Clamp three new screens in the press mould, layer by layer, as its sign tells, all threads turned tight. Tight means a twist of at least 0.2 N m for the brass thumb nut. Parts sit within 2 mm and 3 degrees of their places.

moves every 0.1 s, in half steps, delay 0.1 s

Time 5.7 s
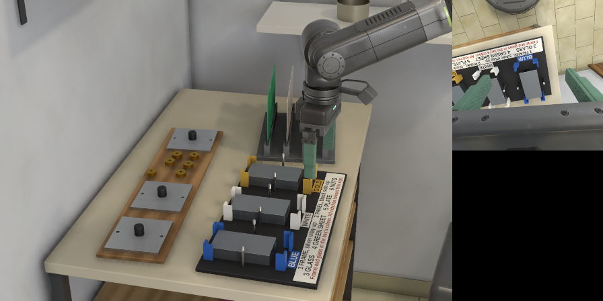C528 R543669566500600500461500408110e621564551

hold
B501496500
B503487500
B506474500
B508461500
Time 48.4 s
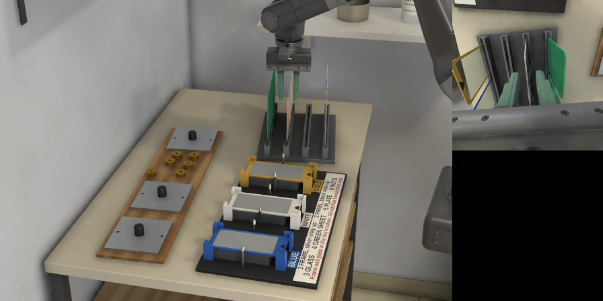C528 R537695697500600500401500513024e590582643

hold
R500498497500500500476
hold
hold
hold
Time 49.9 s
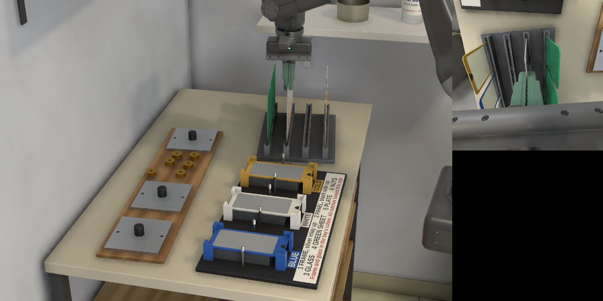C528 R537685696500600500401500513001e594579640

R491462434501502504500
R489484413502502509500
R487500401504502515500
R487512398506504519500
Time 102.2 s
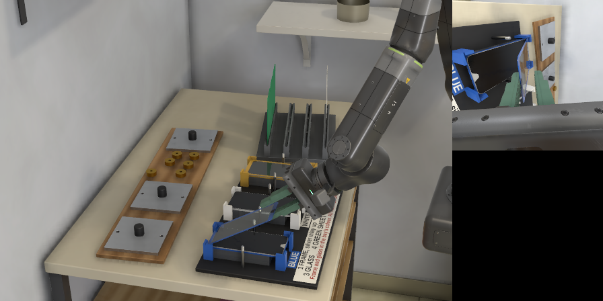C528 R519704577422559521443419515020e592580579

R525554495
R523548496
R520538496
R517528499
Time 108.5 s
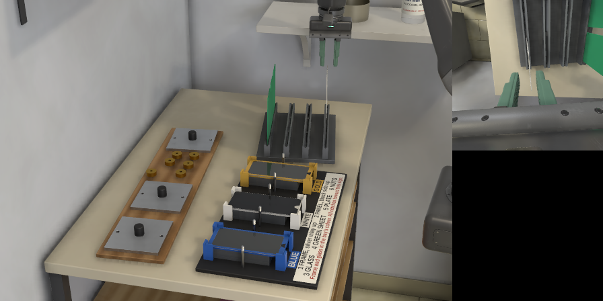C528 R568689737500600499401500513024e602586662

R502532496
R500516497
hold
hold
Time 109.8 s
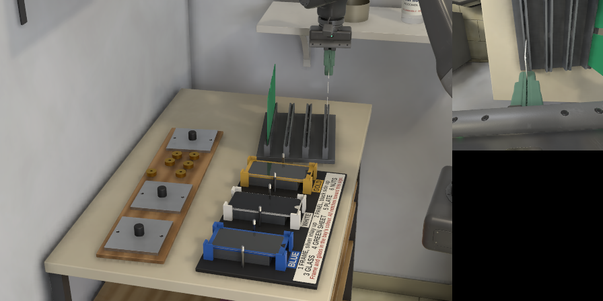C528 R568693737500600499401500513000e600588664

R499420496501500502500
R496420483503502503500
R490434464502502506500
R482462439503502510500
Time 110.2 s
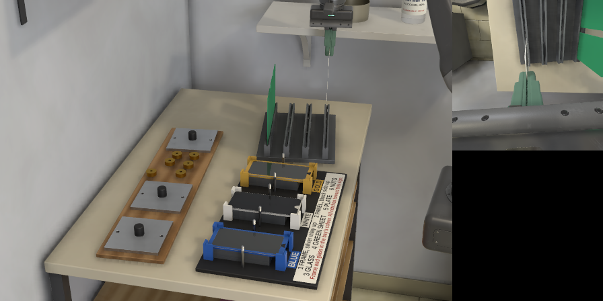C528 R567678734498600501401498513000e604582659

R476490419506502516500
R473508403506504519500
R470514397506506519500
R469516395508506519500
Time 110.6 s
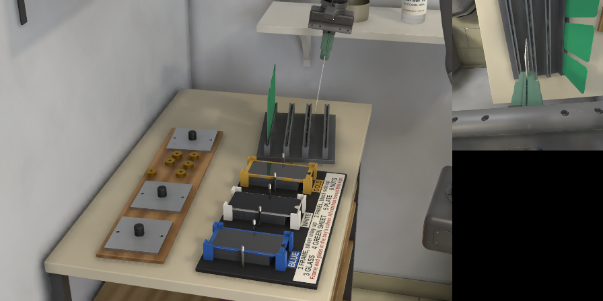C528 R561677716487599505402486516000e609574645

R469516395508506519500
R470516397508504519500
R472516398510504521500
R469518398508504522500
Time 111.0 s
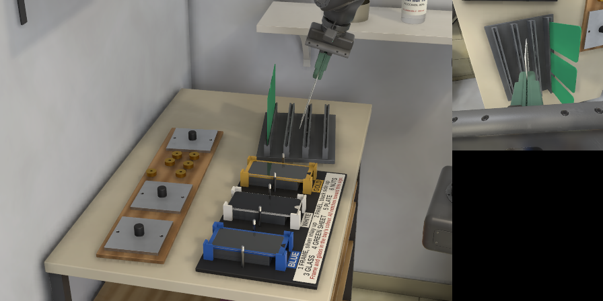C528 R554681694473595512406471518000e615569631

R469518398505502522500
R469518398505500522500
R470518397504498523500
R469520395502496524500
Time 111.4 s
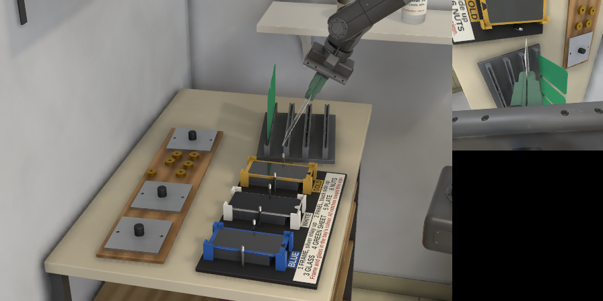C528 R547685672458589518412455517000e620566620

R467520397501492526500
R466520395499486527500
R465522393496482527500
R465522393496484527500
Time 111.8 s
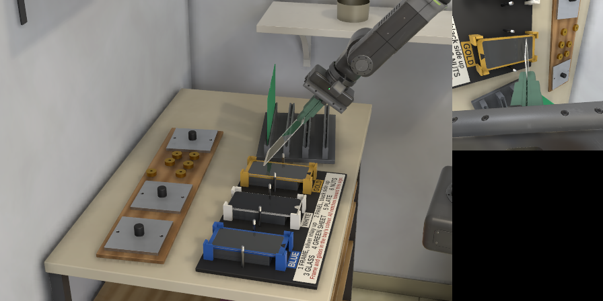C528 R540689649440579514422439511000e619566615

R466520395498488525500
R466518401498498523500
R469518408497508521500
R474516423500516518500
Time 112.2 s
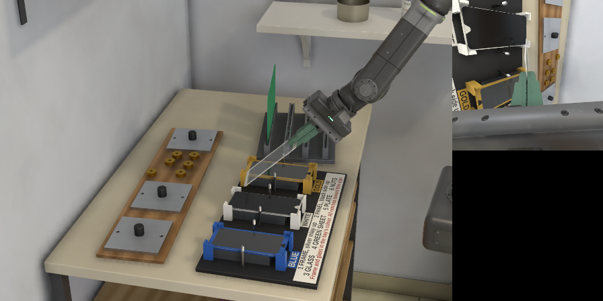C528 R533694628426567510434426509000e610568609

R478512434502518514500
R486508452502514509500
R492504472502510506500
R498502488
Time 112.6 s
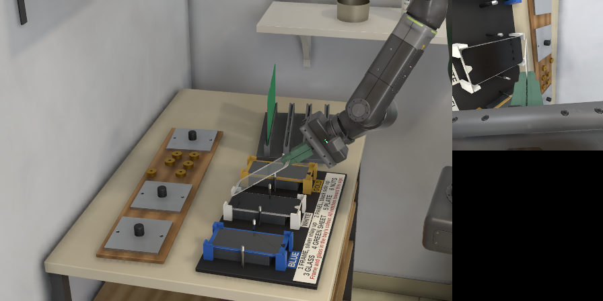C528 R529696615422559520443419515000e602571600

R500500497
hold
hold
hold
hold
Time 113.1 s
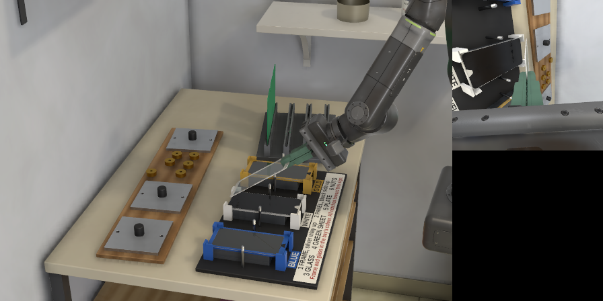C528 R529697614422559521443419515000e601572599

R501500504
hold
hold
hold
R498514501
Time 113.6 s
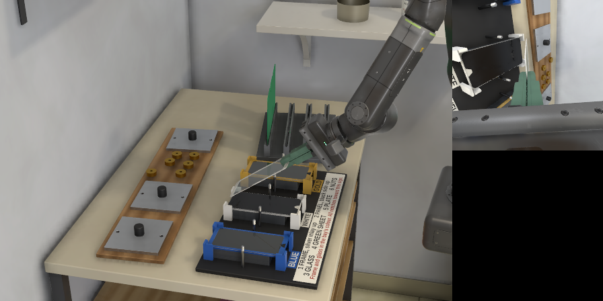C528 R529697615422559521443419515000e600572599

R496528501
R496528501
R498520501500500500520
R501510502
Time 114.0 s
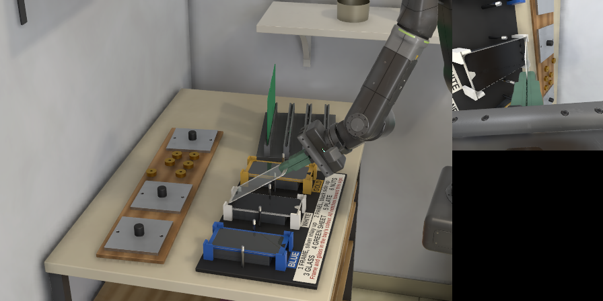C528 R528701615422559521443419515000e594575597

hold
hold
hold
hold
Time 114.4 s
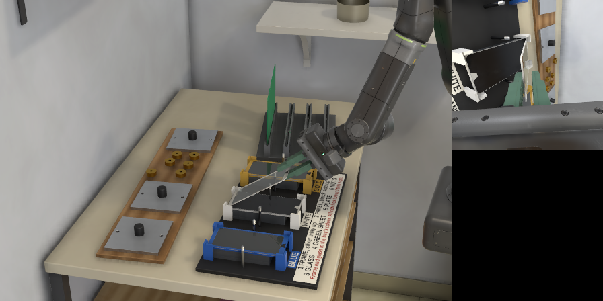C528 R528703615422559521443419515020e591576596

R503502500
R509516498
R517532496
R522546495
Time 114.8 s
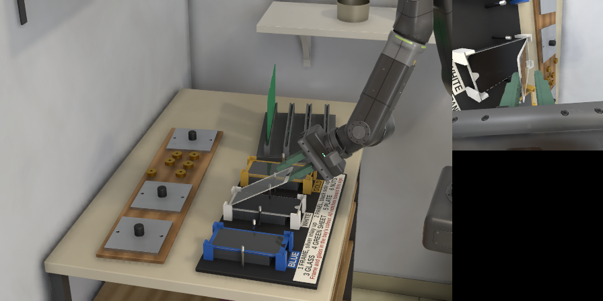C528 R529704615422559521443419515020e590577595

R525554495
R522550495
R519540494
R517528499
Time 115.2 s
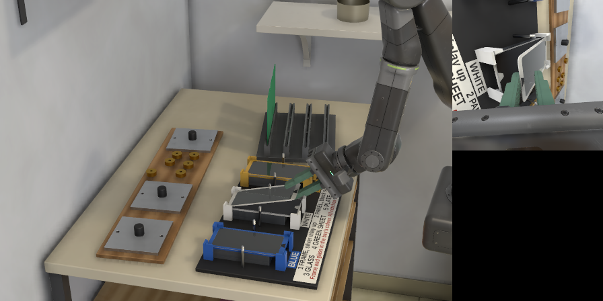C528 R533715613422559521443419515020e576588586

R516518497
R516510497
R516506497
R514502498
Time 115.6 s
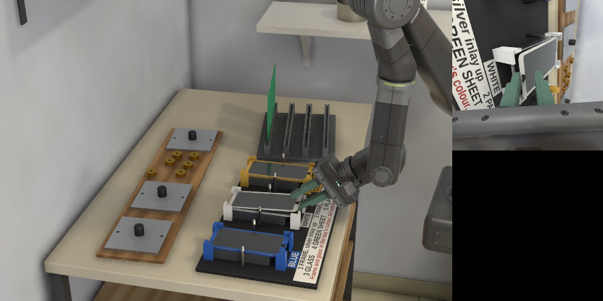C528 R537720612422559521443419515020e570594581

R514500498
hold
hold
hold
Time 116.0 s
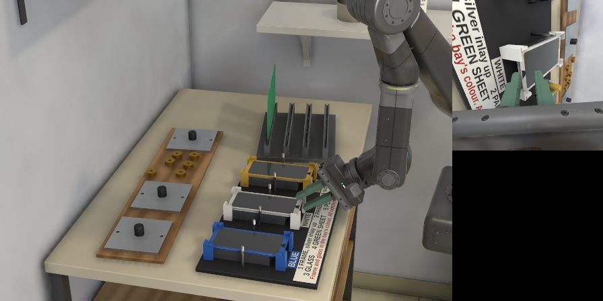C528 R539720612422559521443419515020e570595579

R503486500
R506472500497500500504
R509456511496498498500
R508444525495496494500
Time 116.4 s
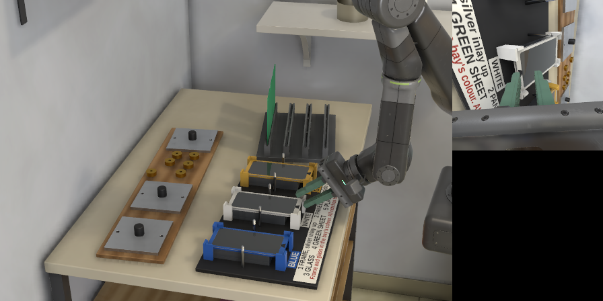C528 R539717612422559521443419516020e573592581

R499446545491492489500
R493454566489488483500
R487464584492488475500
R487468590497488471500
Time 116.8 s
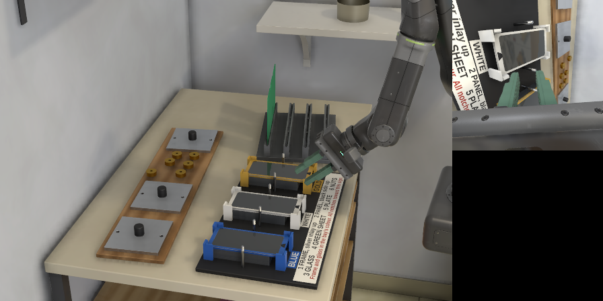C528 R539707621426566512436425517024e591576601

R487472584501494473500
R490476574503500476500
R487478568502502477500
R486476583502504472500
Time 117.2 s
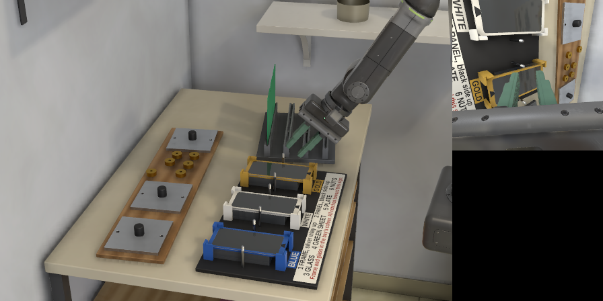C528 R536700639440580509422440514024e605569614

R485472597503506469500
R483470601501506467500
R482470599498502467500
R483472598497498469500
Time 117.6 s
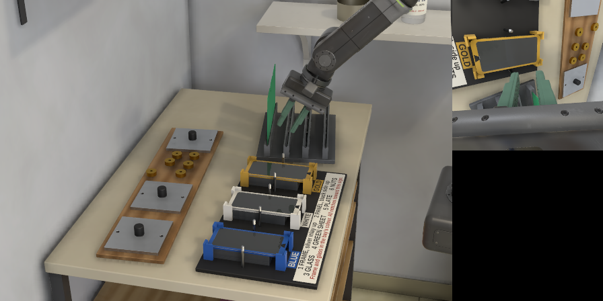C528 R532694658459591511411458516024e606570620

R484472595494496471500
R484472595493496470500
R485474594493496470500
R484476587494496474500
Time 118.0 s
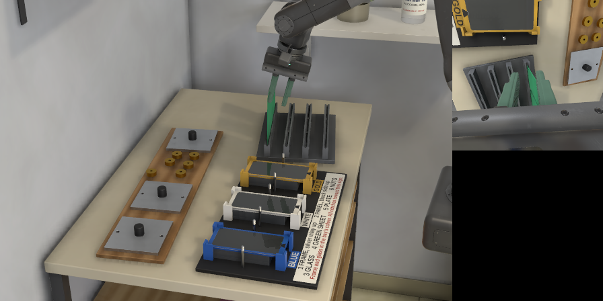C528 R528688680481598506403481515024e597575630

R487478577495496478500
R491482555494498484500
R496488532497498490500
R500494513
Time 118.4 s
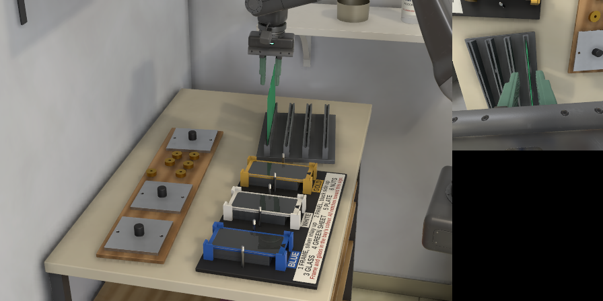C528 R525683697498600500401498513024e588583641

R501498502
hold
hold
hold
hold
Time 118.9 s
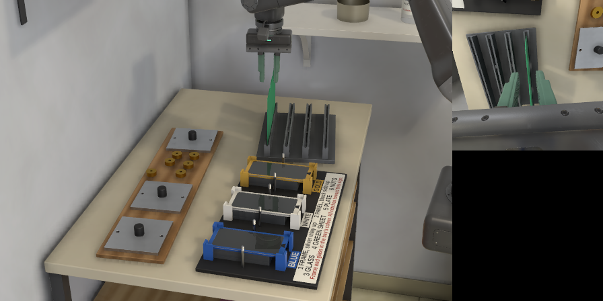C528 R525683699500600500401500513024e586584642

R502498496
hold
R500498497
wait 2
R502502499
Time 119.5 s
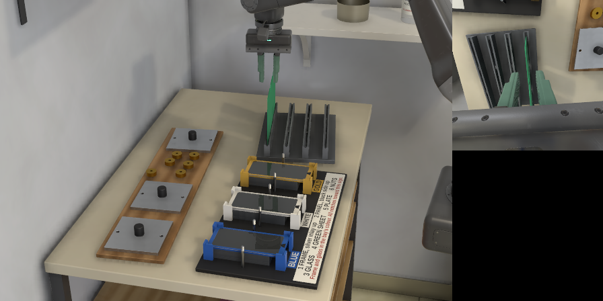C528 R525683698500600500401500513024e586584642

R503516497
R503532497
R502544499
R502548499
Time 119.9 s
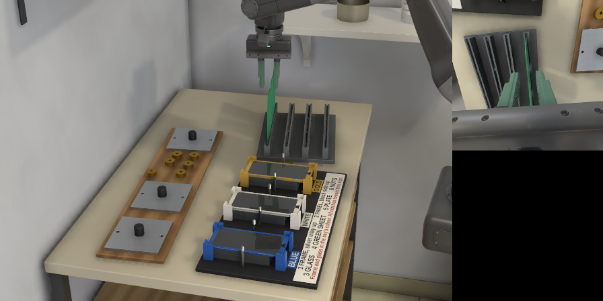C528 R525688698500600500401500513024e585585643

R502538499
R502524499
hold
R502500499
